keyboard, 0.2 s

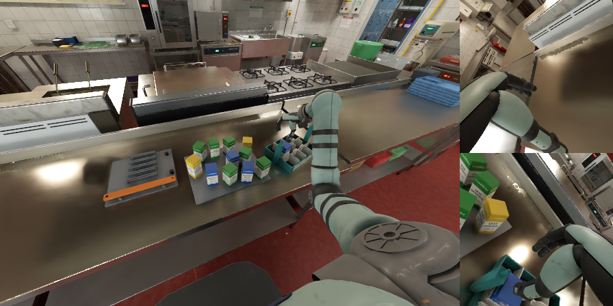R 240 394 521, 0 100 1, -52 -1 85, 52, tips 12 7 104, 17 71 105, 4 72 105. L -612 233 89, 0 100 0, 88 0 -47, 81, tips 13 10 103, 18 -89 104, 3 -90 105. Base. Head -22 41. Camera 568, 2 71 71, 100 -3 0

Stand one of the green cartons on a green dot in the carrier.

R> a43 r8 s1 e7
